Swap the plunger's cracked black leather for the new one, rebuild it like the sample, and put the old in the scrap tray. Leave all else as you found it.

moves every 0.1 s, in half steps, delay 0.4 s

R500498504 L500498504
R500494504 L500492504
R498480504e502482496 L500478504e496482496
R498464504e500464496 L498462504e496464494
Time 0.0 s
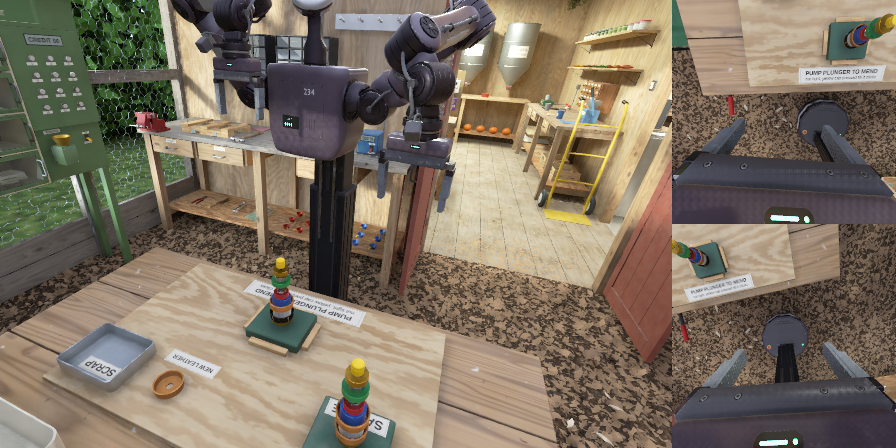C526 R444533472500600500412500547110e400466534 L541560407500600500412500547110e575475474

R500454504e502456496 L498452504e496454496
R500452504e506456498 L500450504e494456496
R498452504e506458498 L500452502e494458496
R498462504e500462496 L500462502e496462494
R500478502e496472492 L500478504e498470492
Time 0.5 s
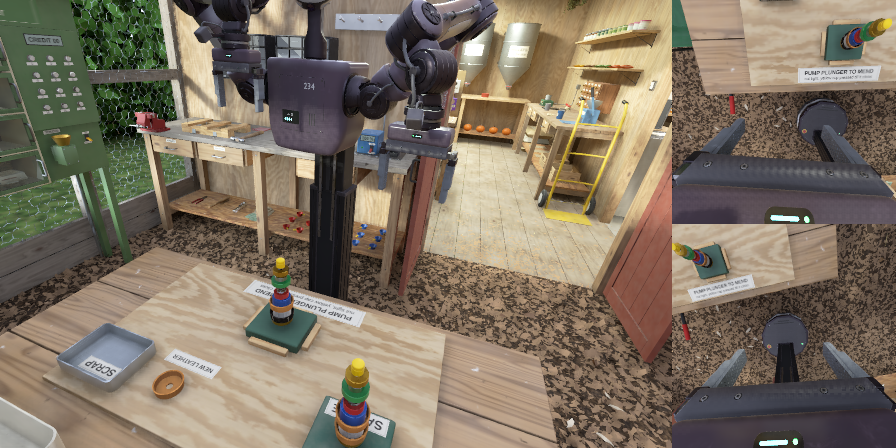C526 R444526472500600500412500547110e400459534 L541553407500600500412500547110e575469474

hold
hold
hold
hold
L498496504
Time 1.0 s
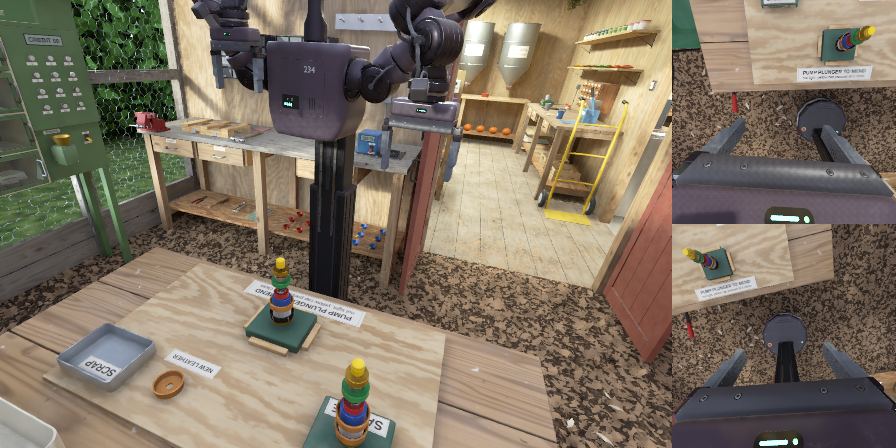C526 R444518472500600500412500547110e400451534 L541545407500600500412500547110e575460474

B501502500
B504510500
R500500502 B509521500
B513531500
B516539500
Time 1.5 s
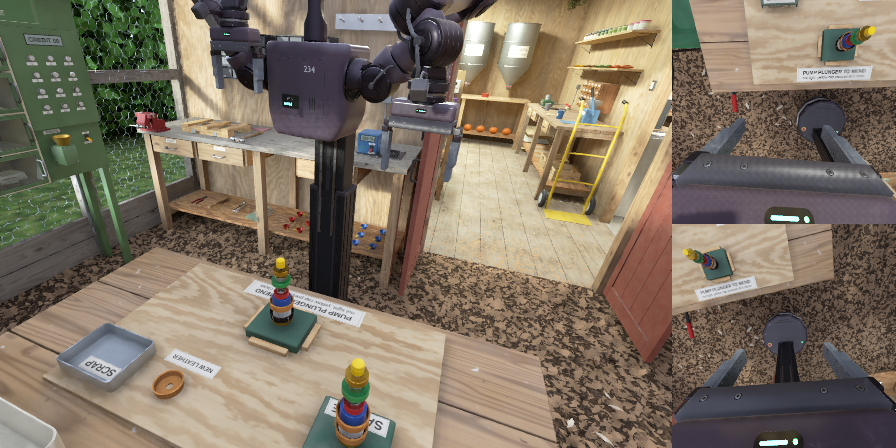C526 R444518472500600500412500547110e400451534 L541545407500600500412500547110e575460474

B519545500
B521549500
B521551500
B520550500
B519546500
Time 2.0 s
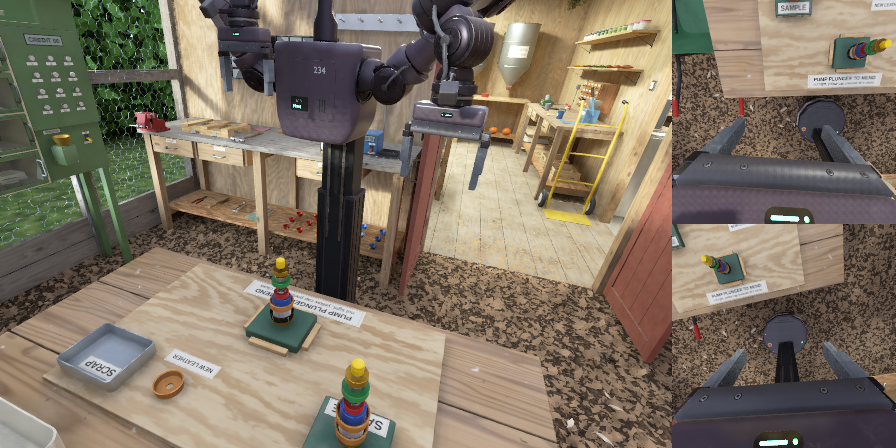C526 R454518459500600500412500547110e409451523 L551545394500600500412500547110e583460463

B517540500
B514533500
B510525500
B506515500
hold
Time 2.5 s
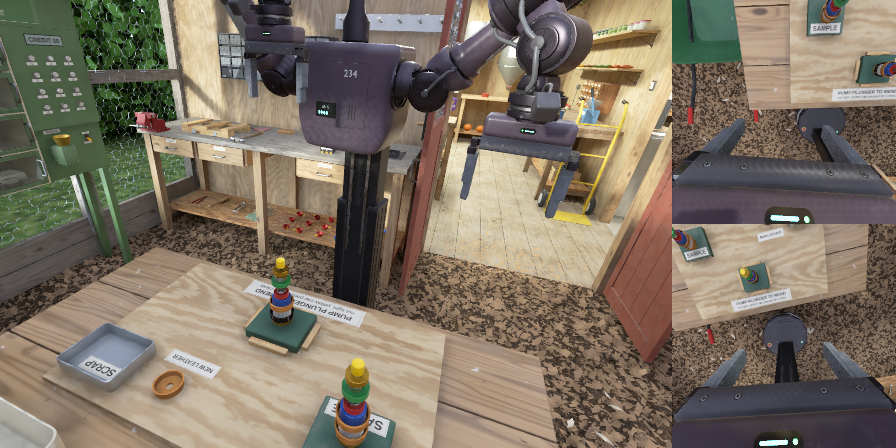C526 R473518436500600500412500547110e427451500 L571545371500600500412500547110e603460441

hold
hold
hold
hold
hold
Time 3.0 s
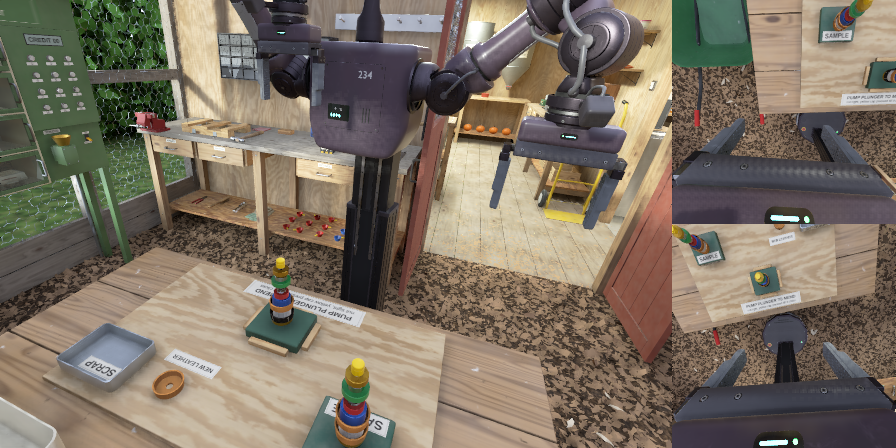C526 R480518429500600500412500547110e435451491 L577545364500600500412500547110e611460431

hold
hold
hold
hold
L496502504498502502460
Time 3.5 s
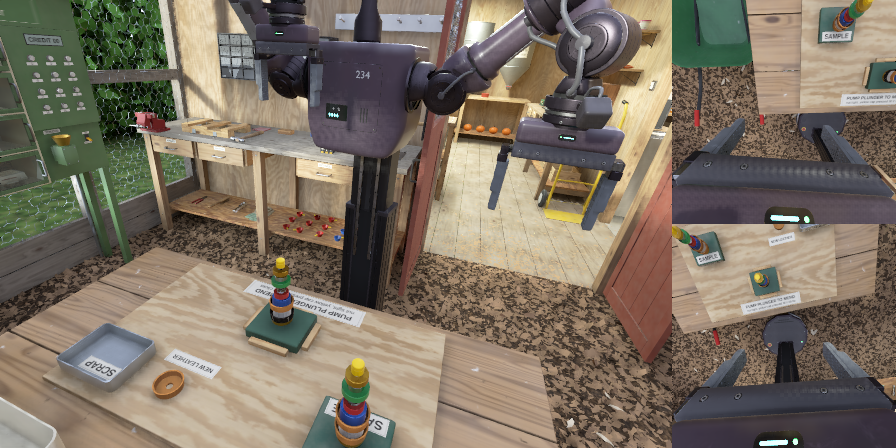C526 R479518429500600500412500547110e436451490 L577545364500600500412500547110e610460431

L492506508494506506500
L488512512490512514500
L482518514486516520500
L478522515481518522500
L476522515479520522500
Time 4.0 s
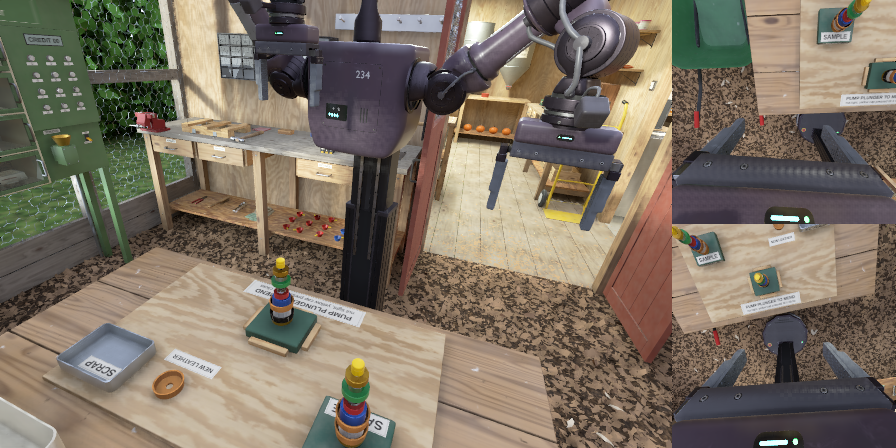C526 R479518429500600500412500547110e436451490 L576546364498600498413499549110e613461431

L474522515481520522500
L472522515481520522500
L470524517481522524500
L470522517481522524500
L472520519481520524500
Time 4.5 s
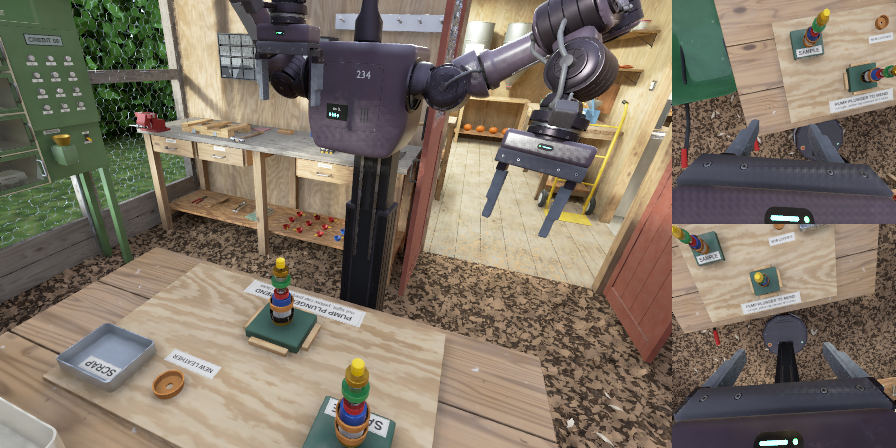C526 R479518429500600500412500547110e436451490 L570551367479597485422493563070e626472438

R500500504500500500460 L474520519481520524500
R500506500500498500460 L474520519481520522500
R500514492500496500460e504500496 L471522521481520522500
R498526484500494500460e508498494 L467522521479518524500
R499538476500490500460e512500488 L463522523479518526500
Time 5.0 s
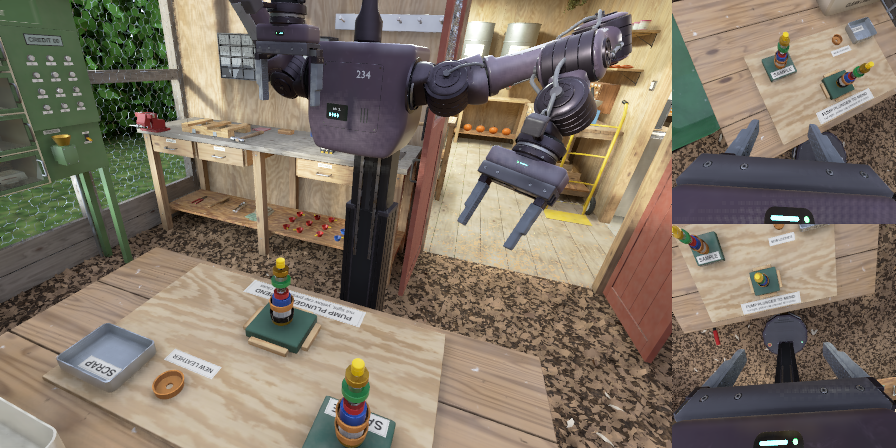C526 R479518429500600500412500547110e436451490 L562558371454586476439490579070e636483448

R499554464500484500460e513506476 L457524529481518526500
R499566454498482500500e511516462 L449526533481518526500
R499576448498480500500e505532446 L435532536481516524500
R497580446498478500500 L423534542483514524500
R497582446500478500500 L415534546487510522500
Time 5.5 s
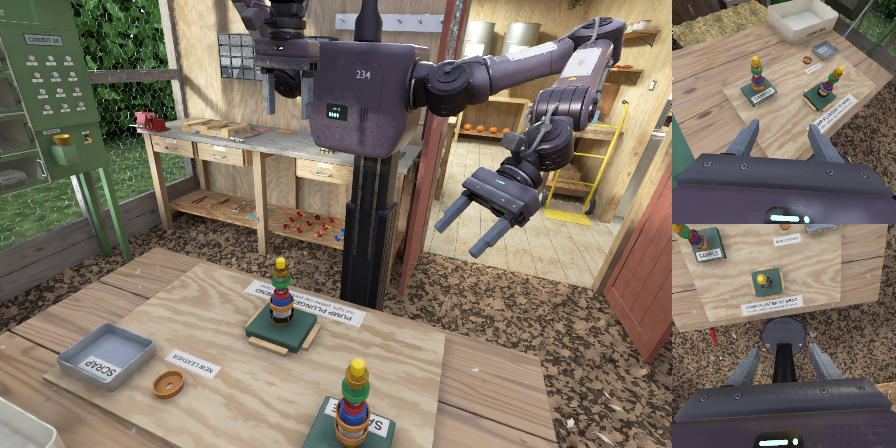C526 R479525424500600501409500541070e438451488 L553564377432568472457494590070e638485455

R499580448500480500500 L413532548490506518500
R499580446498480500500 L413532546494502516500
R499580446498478500500 L411532544496500514500
R499576448498478498500e517556450 L411538538496500512500
R499570452498482498500 L413546528496500510500
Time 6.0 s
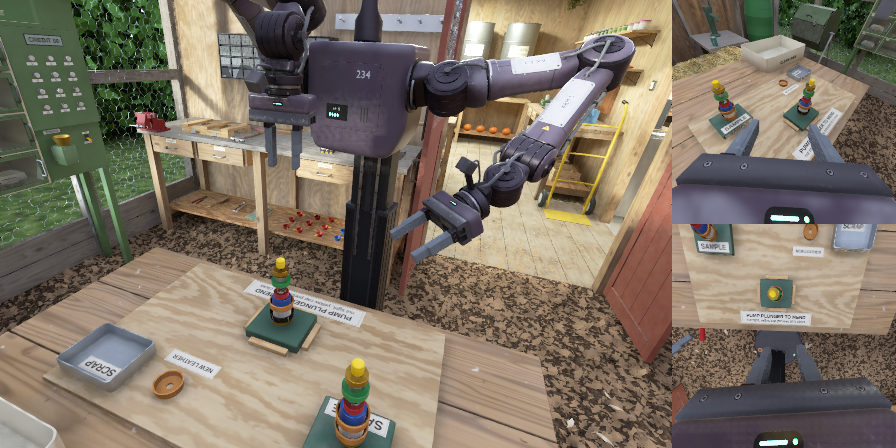C526 R479547408500600501402499522036e441459474 L533573387416547473469500595070e639494447

R497558462498486500500 L416556514498500506500
R499544472498488500500 L422562502498500504500
R500528482498492500500 L430564494
R500514492498496500500 L438562487
R500506498500498500500 L450554487
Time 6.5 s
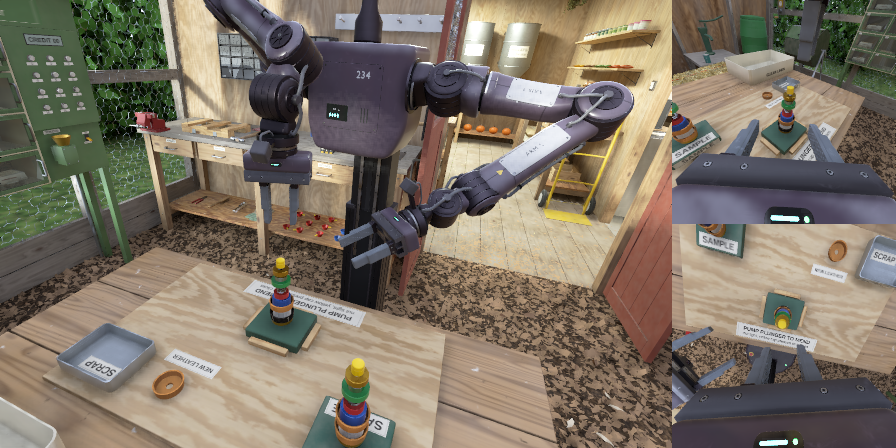C526 R479570392500600501400500502036e448475458 L506587396411535472470500595070e630520426

L460544491
L474528493
L486514498
R500498502
L498502502
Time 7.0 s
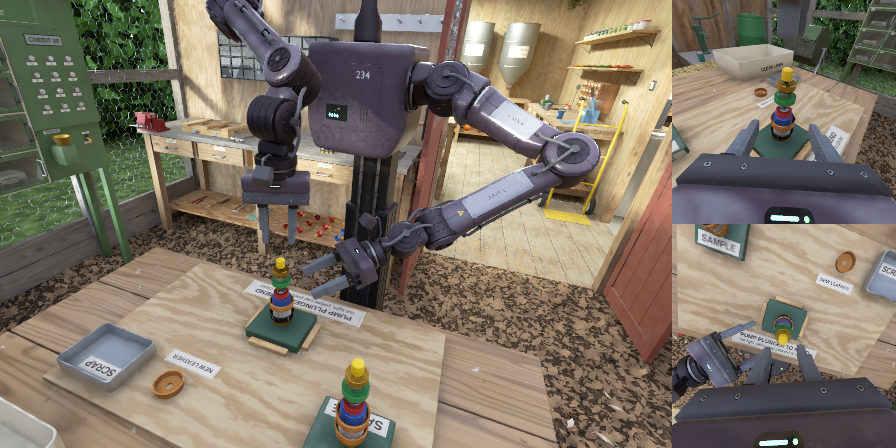C526 R479575389500600500400500497036e450478456 L491602393410534472470500595070e619537418

hold
hold
hold
hold
hold
